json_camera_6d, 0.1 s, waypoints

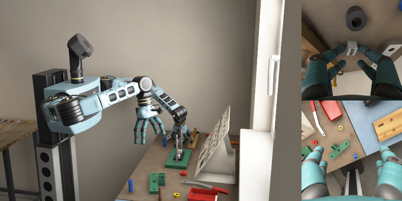R -2 149 1430, 15 98 15, -65 21 -73, 112, tips 19 -66 131, 19 66 131, -19 66 131, -19 -66 131. L 184 232 2080, 10 73 67, -92 -19 35, 27, tips 18 22 131, 19 -22 131, -19 -21 131, -19 21 131. Base. Camera 1581, -2 -96 -26
{"right": {"position": [-0.002, 0.149, 1.430], "rotation": [0.748, -0.014, -0.663, -0.646, 0.210, -0.734], "gripper": 0.112, "thumb": [0.019, -0.066, 0.131], "index": [0.019, 0.066, 0.131], "middle": [-0.019, 0.066, 0.131], "ring": [-0.019, -0.066, 0.131]}, "left": {"position": [0.184, 0.232, 2.080], "rotation": [-0.381, 0.654, -0.654, -0.919, -0.187, 0.347], "gripper": 0.027, "thumb": [0.018, 0.022, 0.131], "index": [0.019, -0.022, 0.131], "middle": [-0.019, -0.021, 0.131], "ring": [-0.019, 0.021, 0.131]}, "base": [0.000, 0.000, 0.000]}

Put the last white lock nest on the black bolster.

{"right": {"position": [-0.003, 0.149, 1.430], "rotation": [0.748, -0.009, -0.664, -0.647, 0.213, -0.732], "gripper": 0.112, "thumb": [0.019, -0.066, 0.131], "index": [0.019, 0.066, 0.131], "middle": [-0.019, 0.066, 0.131], "ring": [-0.019, -0.066, 0.131]}, "left": {"position": [0.184, 0.232, 2.080], "rotation": [-0.391, 0.647, -0.654, -0.914, -0.188, 0.360], "gripper": 0.016, "thumb": [0.018, 0.015, 0.131], "index": [0.019, -0.015, 0.131], "middle": [-0.019, -0.016, 0.131], "ring": [-0.019, 0.015, 0.131]}, "base": [0.000, 0.000, 0.000]}
